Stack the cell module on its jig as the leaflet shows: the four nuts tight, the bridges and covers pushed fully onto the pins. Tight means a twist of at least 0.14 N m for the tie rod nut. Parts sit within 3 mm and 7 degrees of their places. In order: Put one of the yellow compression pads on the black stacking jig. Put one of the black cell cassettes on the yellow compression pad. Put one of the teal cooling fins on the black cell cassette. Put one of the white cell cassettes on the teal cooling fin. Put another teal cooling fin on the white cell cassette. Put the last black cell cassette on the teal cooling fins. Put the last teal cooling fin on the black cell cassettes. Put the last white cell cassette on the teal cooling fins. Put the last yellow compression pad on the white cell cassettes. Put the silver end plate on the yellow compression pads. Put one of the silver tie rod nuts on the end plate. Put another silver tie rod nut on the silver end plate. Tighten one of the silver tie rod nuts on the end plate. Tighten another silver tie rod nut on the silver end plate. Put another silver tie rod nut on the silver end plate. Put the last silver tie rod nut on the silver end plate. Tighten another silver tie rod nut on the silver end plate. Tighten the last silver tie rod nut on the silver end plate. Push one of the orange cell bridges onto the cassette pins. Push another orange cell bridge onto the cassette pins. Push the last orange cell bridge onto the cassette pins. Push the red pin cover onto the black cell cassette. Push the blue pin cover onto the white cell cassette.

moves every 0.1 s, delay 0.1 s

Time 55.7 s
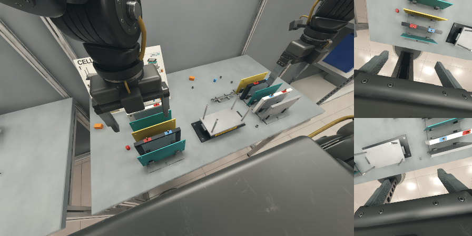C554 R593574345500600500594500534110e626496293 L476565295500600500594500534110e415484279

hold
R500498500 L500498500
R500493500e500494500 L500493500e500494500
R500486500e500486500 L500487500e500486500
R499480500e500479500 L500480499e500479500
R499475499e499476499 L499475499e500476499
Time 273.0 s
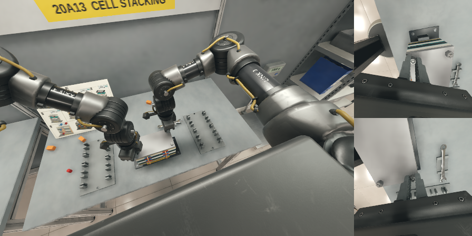C554 R485647336500600501477499597012e537553351 L450647303500600500518500598012e404537303

R499502498499560501500e500502500 L499502500499560500500
R499502498499556501515e501496500 L499502500499556500515
R499502498499537501508 L499502500500536500508
R499502498499517500500 L499502500500517500500
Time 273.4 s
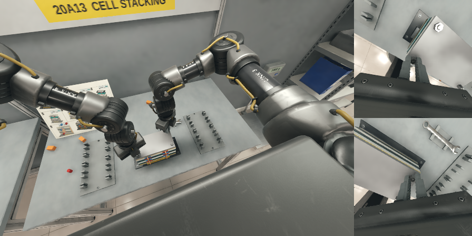C554 R485647336500600501553499585012e537553352 L450647303500600499582500557012e406535304

R499502499499504500500 L500500500
hold
hold
R500499500500496500500 L500500499500496500500
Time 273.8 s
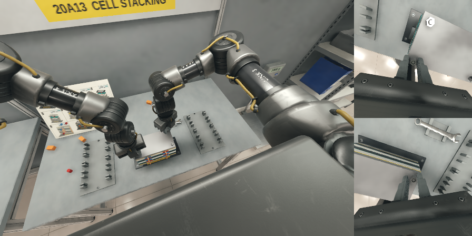C554 R485648336500600500565500576020e538553351 L451647303500600499590500544020e407534303

R500499500500478500500 L500500500500477500500
R499500500500457500500 L500500500500456500500
R499500500500444500500e496490500 L500500500500444500500
R500500500500442500500 L500500500500442500500
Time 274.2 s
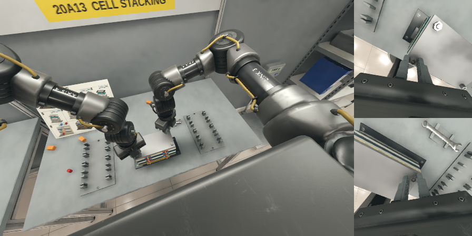C554 R485647336499600500541500591020e537552351 L451647303500600499574501567020e406536303

R500499500501441500500 L500500500500441500500
R500500499500440500500e495488499 L500500500500440500500e496506499
R500500500500441500500 L500500499500441500500
R500500500500441500500 L500500499500441500500
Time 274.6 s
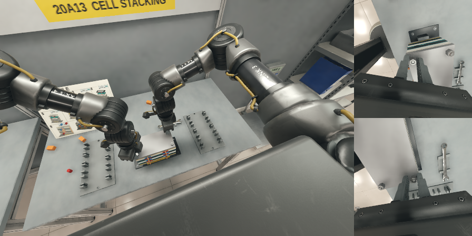C554 R484647336499600500463500593020e535547351 L451647303500600499503501600020e403539303

R500500500501441500500e494488498 L500500500500441501500
R500500500501441500500 L500500500500441501500
R500500500500441500500 L500500500500441500500
R501500500500441500500e495489497 L500501499500441500500e497506500
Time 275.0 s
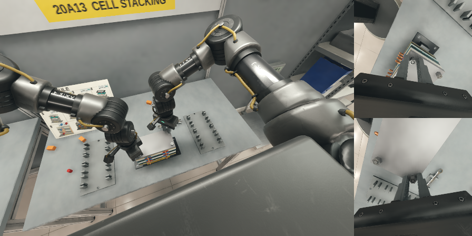C554 R484648336499600501408499538020e533543350 L451648303500600499430501572020e402542303

R500499500500441500500 L500500500500441500500
R500500499501440500500e498496499 L500500500500440501500
R500500499500440500500 L500500500500440501500
R500500500500441500500e500500500 L500500500500441501500
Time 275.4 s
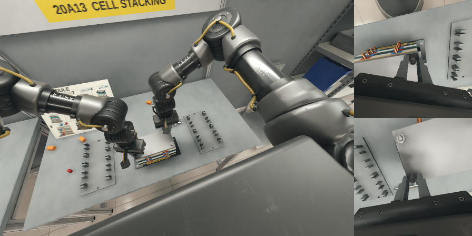C554 R484647336499600500408500460020e531540349 L450648303500600499400500499020e400544302

R500499501500440500500e502502501 L501500500500440500500
R500500500500441500500 L500500500500441500500
R501501499500440500500 L500500500500440500500
R500500500501441500500e500499500 L500500500500441501500e498505499
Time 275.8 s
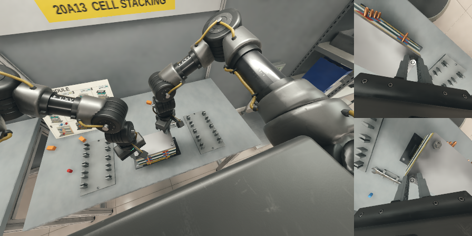C554 R485648336500600500466500406020e531540350 L451648303500600499431500428020e398548302

R500500499500441500500 L500500499500441501500
R500500500500441500500e502503501 L500500499500441500500
R500499501500440500500 L501500500500440500500
R500500500500441500500 L500500500500441500500e498506499
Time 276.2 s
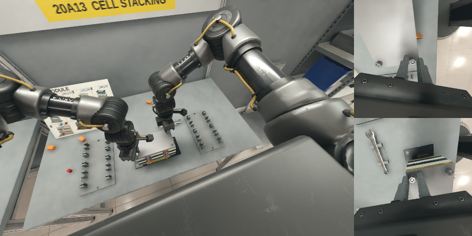C554 R485647336500600500544500410020e531539349 L451647303500600499505499400020e397550301

R500500500500441500500e502502501 L500500500500441500500
R500500499500445500500 L499500500500445500500
R500500500500464500500 L500500500500464500500
R500500500 L501500500500484500500
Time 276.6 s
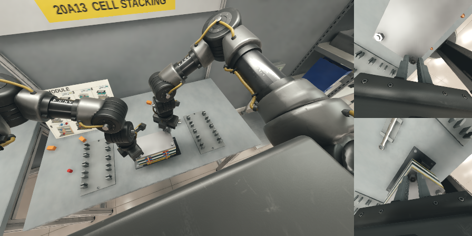C554 R485648336499600500595501468020e531540350 L450648303500600500574499433020e396553301

R501500500500497500500
R500500499500500500480 L500500499500500500480
hold
R500500500 L500500500
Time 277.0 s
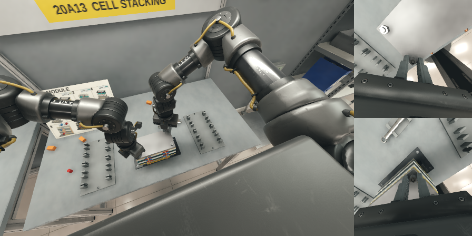C554 R485648336499600500598501482020e531539349 L451648303500600500583499444020e396553301

hold
hold
hold
hold
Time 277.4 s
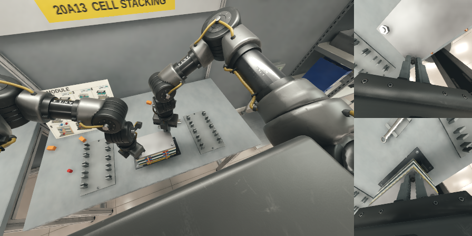C554 R485648336500600500598500482012e531539349 L450648303500600500583500444012e396553301

hold
R500500500500522500500 L500500500500522500500
R500500500500545500500 L500500500500545500500e504492502
R500500500500559500500 L500500500500559500500
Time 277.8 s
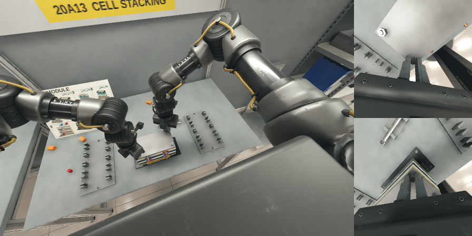C554 R485648336500600500594500465012e531540349 L451648303500600500572500431012e396553301

R500500500500559501500 L500500500500559500500
R500500500500558500500 L500500500500559500500
R501500500500559500500 L500500500500559500500
R501500499500559500500 L500500499500558500500e505491502
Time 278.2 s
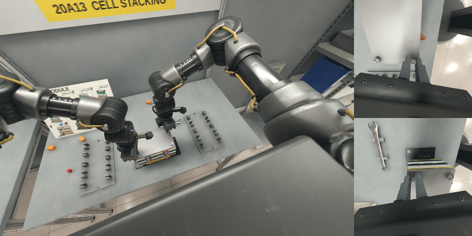C554 R484647336500600500540501408012e534544350 L450647303500600499499499400012e397550301

R501500499500559500500 L500500499500559500500
R501500499499559500500 L500500499500559500500
R501500498499559500500 L500500499500559500500
R501500498499560500500e506509501 L500500499500560500500
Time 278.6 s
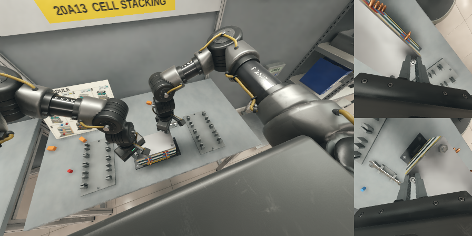C554 R484649336499600500461500408012e536550351 L451649303500600499428500430012e398548302

R501500498500559500500 L500500499500560500500e503493501
R501500497500559500500 L500500499500559500500
R500500497499559500500 L500500499500559500500
R500500497499559501500e501501501 L500500499500559499500e505491501
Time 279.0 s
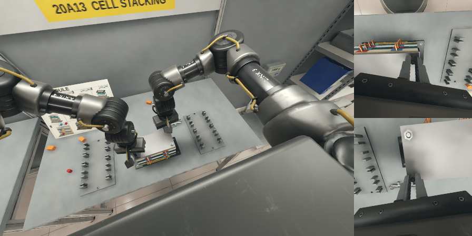C554 R485648336500600501407500464012e537552351 L451648303500600499400500504012e400545302

R500500497499559501500 L500500499500559499500
R499500497499559500500e501502500 L500500499500559500500
R499500497499559500500e497499500 L500500499500559500500
R499500497499559500500e498496499 L499500499500559500500
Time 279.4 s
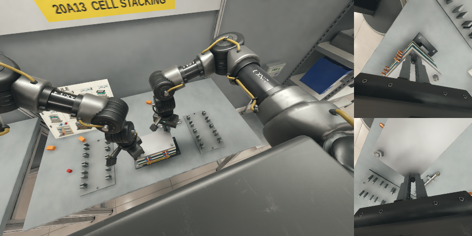C554 R485648337500600501410499543012e538554351 L451648303500600500434500575012e402541303

R498500497499559501500 L499500499500560499500
R498500497499559501500e499502500 L499500499500560500500
R498500497499559501500e498499500 L499500499500559500500
R498500498499559501500 L499500499500559500500
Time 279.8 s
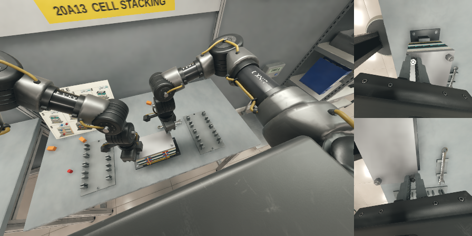C554 R485648336500600501468499595012e537554351 L450648303500600500508500600012e403539303

R498500498499559501500e500504500 L499500500499559500500
R498500498499559501500e498499500 L499500500499559500500
R498500499500556501515 L499500500500556500514
R498500499500537501508 L499500500500537500508
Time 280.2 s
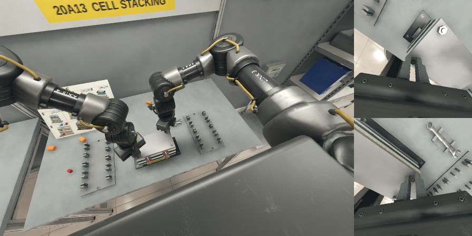C554 R485648336500600500546500589012e537554352 L450648303500600499577500563012e405537304

L500500500500516500500
hold
hold
hold
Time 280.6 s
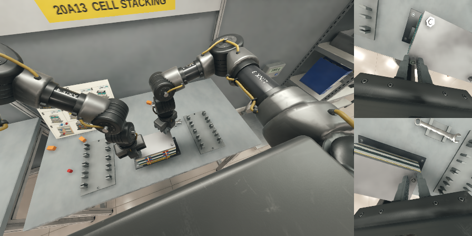C554 R485648336499600501565500576020e538555351 L451648303500600500590500544020e406536304

R500500500500496500500e498495500 L500500500500496500500
R500500500500478500500 L500500500500477500500
R499499500500457500500 L499500500500457500500
R499499499500444500500 L500500499500444500500e495505499
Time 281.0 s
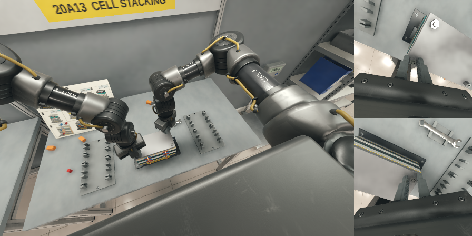C554 R485648336499600501550500587020e537553351 L450648303500600500580500560020e406536303

R500500499500441500500 L500500499500441500500
R500500500501441500500e495488499 L501499500500441500500
R500499501501441500500 L500499500500441500500
R500500500500441500500 L500500500500441500500
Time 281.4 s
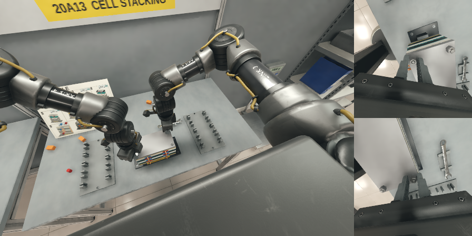C554 R484647336499600501473499596020e536549351 L451647303500600499513500599020e404538303

R500500500500441499500e493488498 L499501499500440500500e495508499
R500500500501441500500 L500500500500441500500
R500500500501441500500 L500500500500441501500
R501500499500441500500e494489498 L501500500500441500500e498506499
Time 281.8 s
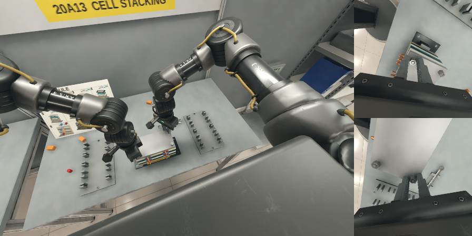C554 R485648336499600501412499547020e534545351 L450648303500600499438501578020e402541303

R500499500500441500500 L500500500500441500500
R500499500500441500500 L500500500500441500500
R500500499500441500500 L500500500500441501500
R500500500501441500500e500498500 L500500500500441501500
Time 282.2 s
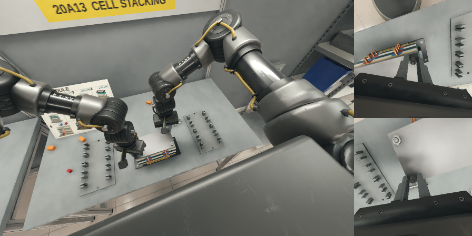C554 R484648336499600500405499469020e532541350 L451648303500600499400500509020e400544302

R500500500501441500500 L500500500500441500500
R501500500500441500500e501501500 L500500500500441500500e498505500
R500500500500441500500e500500500 L500500500500441500500
R500500500500441500500 L500500500500441500500
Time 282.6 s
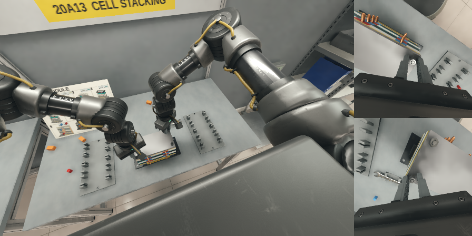C554 R485648336499600500456500410020e531540349 L451648303500600499424500435020e398547302

R500500500500440500500e500501500 L500500499500440500500
R500499500500441500500 L500500499500441500500
R500500499500440500500e500501500 L500500500500440501500
R500500500501441500500e502502501 L501500500499441500500
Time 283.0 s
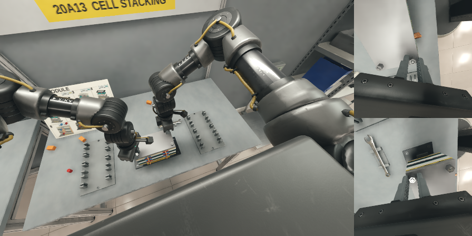C554 R485648336499600500534500406020e531540349 L451648303500600500495500400020e397550301

R500500499500440500500 L500500500500441500500
R500500500500441500500 L500500500500441500500e498504499
R500499500500445500500 L500500500500445501500
R500500500500464500500 L500500500500463500500
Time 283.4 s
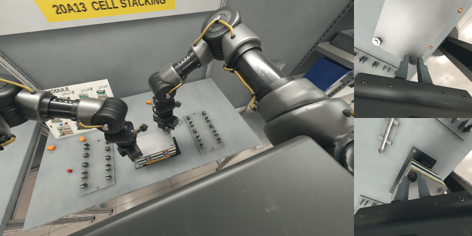C554 R484648336499600500592501460020e530539349 L450648303500600500568500427020e396552301

R500500500500484500500
L500499500500497500500
R500500500500500500480 L500499500500500500480
hold
